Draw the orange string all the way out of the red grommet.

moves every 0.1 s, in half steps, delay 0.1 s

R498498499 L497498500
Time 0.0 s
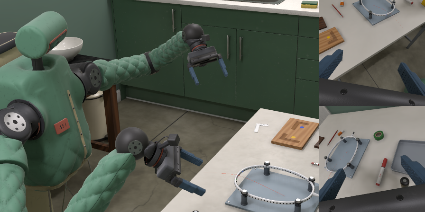C525 R521693551582557507497515401110e390747511 L544692722528564428404515476110e479721857

L494498488500498500500
L491498468502494501500
L489498462502490504500e510412513
L490498467500492503500e518446496
R496498499 L491500476502494501500e529502484
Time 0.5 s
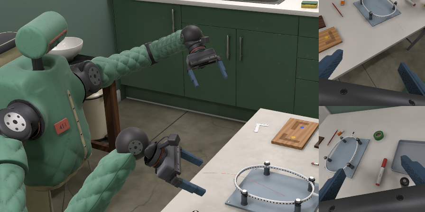C525 R521693550582557506497515401110e391747511 L543693715530565430405513471110e480709859

L492500477502494501500
L494502475500494503500e549556462
L492498474500494503500e550556457
L490500473502494501500
L490500460502490501500
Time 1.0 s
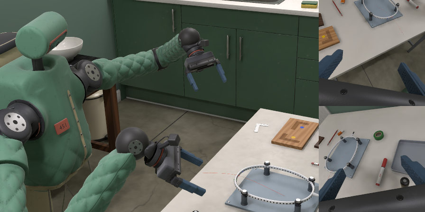C525 R521693551582557506497515401110e391747511 L542694708532567433407511466110e489714852

L488502443502486504500
R498498499 L486504429502484507500
L482508417502482507500
L479510407502478507487
L479512402504476508500
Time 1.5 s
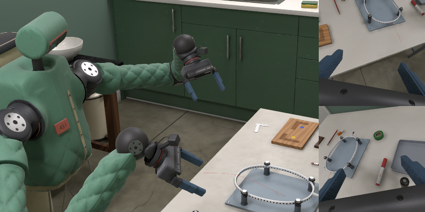C525 R521693550582557506497515401110e391747511 L539696690538570440412507453110e510726831

L480512403504478508474
L482516404504478508500
L483520402504476508486
L486524405504476508500e552502374
L486528405504478508487e545466399
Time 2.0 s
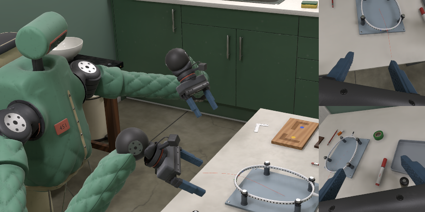C525 R521693550582557507497515401110e391747511 L535701663545575452425503434070e532731793

L490534410504478508500e541438426
L493540412502476507487e535444424
L502548421502478507500e523478420
L508558423503478510500e518482426
L516562439503480510500e511490446
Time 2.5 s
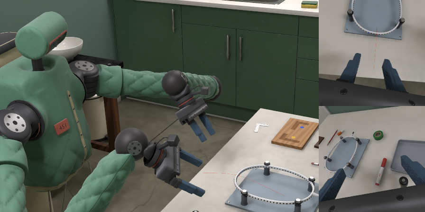C525 R520693550582557507497515401110e390747511 L533714638548580465441501420044e543719768

L518558459501484506500e502516461
L516550475500492503500e497530478
L514534488e496522492
L508518496
hold
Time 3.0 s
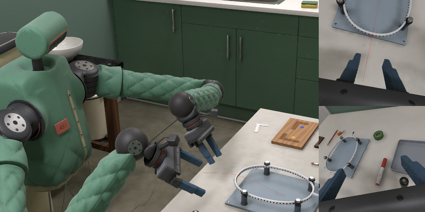C525 R520693550582557507497515401110e391747511 L538727628548583472449500414044e544721758

hold
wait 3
L500496503
L499494504
hold
hold
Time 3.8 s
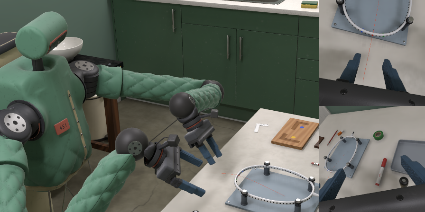C525 R520693550582557507497515401110e390747511 L538727629548583471449500414044e544721759

L506512499500498500496
L515528496500498500488
L523540492
L526546489500500500493
L523544490
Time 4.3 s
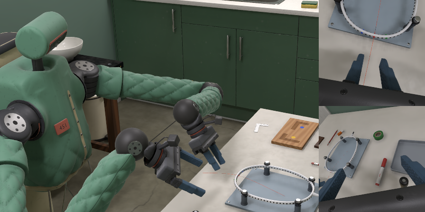C525 R520693550582557507497515401110e391747511 L542734627548583472449500414025e543724759

L519536492500500500493
L514524495
L510516497
L506506499497500500500
L502500501
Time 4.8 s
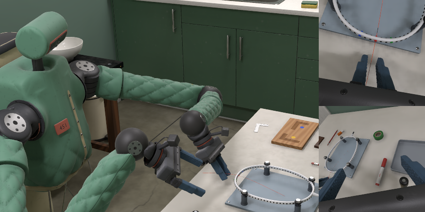C525 R520693550582557507497515401110e390747511 L546743625548583472449500414018e542729759

hold
L499496502500500500482
hold
hold
hold
hold
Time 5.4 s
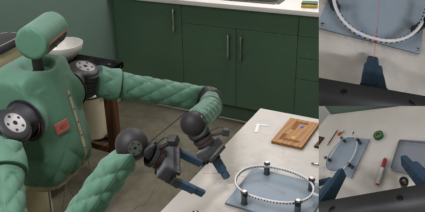C525 R520693550582557507497515401110e390747511 L547743624548583472449500414000e542729760

hold
L486498509
L471498518
L458496526502500501500
L449496532
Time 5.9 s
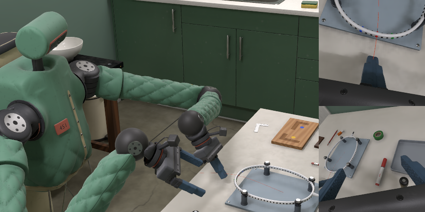C525 R520693550582557507497515401110e390747511 L544743626548583472449500414000e542729761

L438496536500500503500
L432498541502500504500e496504515
L429498542e498502513
L429498542503500502500e499500514
L428498543502500504500e504476518
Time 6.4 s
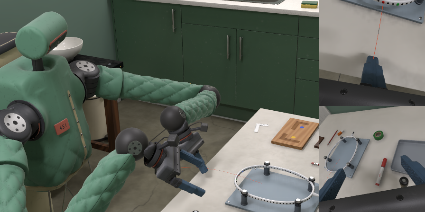C525 R520693550582557507497515401110e390747511 L527743636546584473449500414000e541730765

L430496543502500504500e505470516
L432496541e504474511
L437498538502500504500e507462510
L453498530e505468506
L467498520e502488504
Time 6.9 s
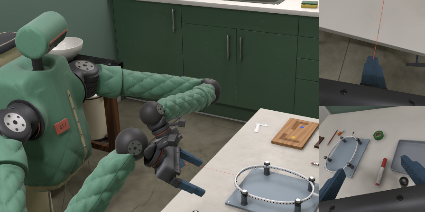C525 R520693550582557507497515401110e390747511 L509742647544586474449500414000e542722769

L484498511502500501500
L494498505
hold
hold
L506496512500508500500
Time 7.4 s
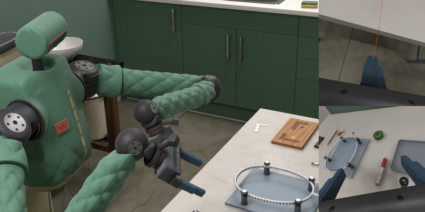C525 R520693550582557507497515401110e390747511 L504742649544586475449500414000e543720769

L515494524500516500500
L527492538497522500500
L535492544497530500500
L542492547498534499500
L546492545498534499500
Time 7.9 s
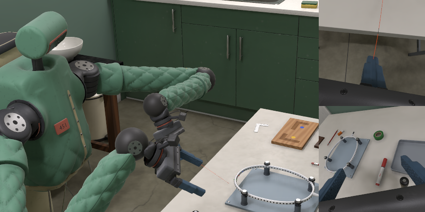C525 R520693550582557507497515401110e391747511 L511741657538586466433500426000e538718787

L550490543498536499500
L551492538497536500500
L554492535497536500500e455478584
L554492531498536499500e462476567
L556494525498534499500
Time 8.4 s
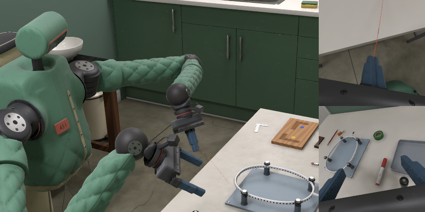C525 R520693550582557507497515401110e390747511 L525740668524585454412499453000e526712815

L560494523498536499500
L558496519498536499500
L559500514498536499500
L560504510498536499500
L560508507498534499500
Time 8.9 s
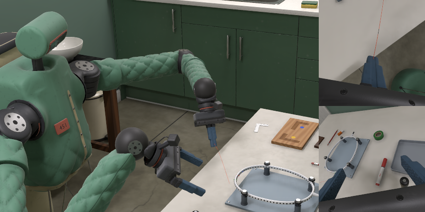C525 R520693550582557507497515401110e390747511 L542740673508585447401500485000e519709825

L558512503498534499500
L551516498498530499500
L544518495498526499500
L536518495500522500500
L525514496500516500500
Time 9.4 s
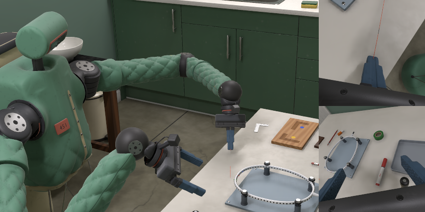C525 R521693550582557507497515401110e391747511 L557745673492584446401500514000e521712822

L516510499500510500500
L506504499
hold
hold
hold
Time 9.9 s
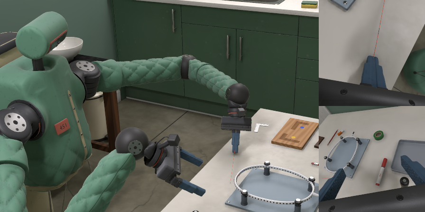C525 R520693550582557507497515401110e390747511 L560747672488584447402499520000e522713819

hold
hold
L498498499
hold
hold
hold
L497496500498500499528
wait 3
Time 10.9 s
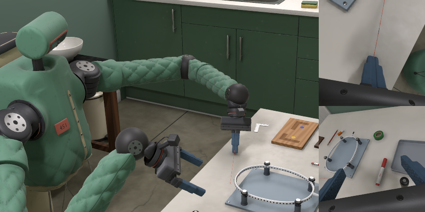C525 R520693550582557507497515401110e390747511 L560747672489584446402500520000e522714820

hold
hold
L499488502500500500510
L499472504
L501450508501500498507e508480493
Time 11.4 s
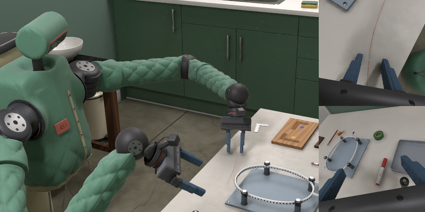C525 R521693550582557507497515401110e390747511 L560746672489584446402500520038e522713820

L501430516e506470499
L502414524500500500507
L504402531
L505404534500500500507
L505412534
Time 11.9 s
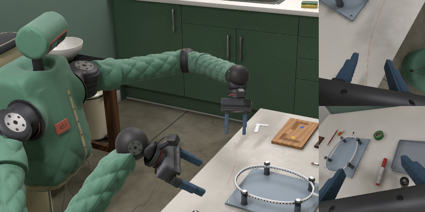C525 R520693550582557507497515401110e390747511 L561727677489584447402500520052e522706822

L504432528500502500507
L503452520
L500470513
hold
hold
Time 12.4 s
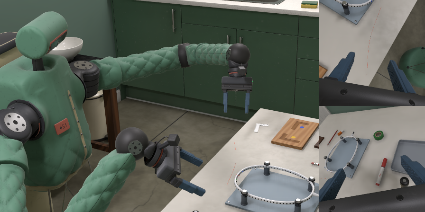C525 R520693550582557507497515401110e390747511 L562711684489584447402500521066e521700824

hold
hold
hold
hold
hold
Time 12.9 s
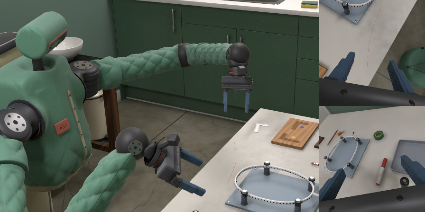C525 R521693550582557507497515401110e390747511 L562711684489584447402500521066e520700824

hold
hold
hold
hold
hold
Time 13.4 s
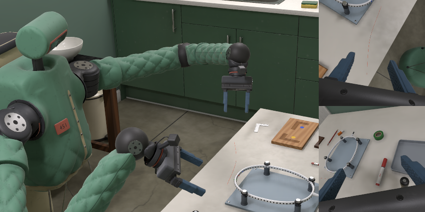C525 R521693550582557507497515401110e390747511 L562711684489584447402500521066e520700825

done
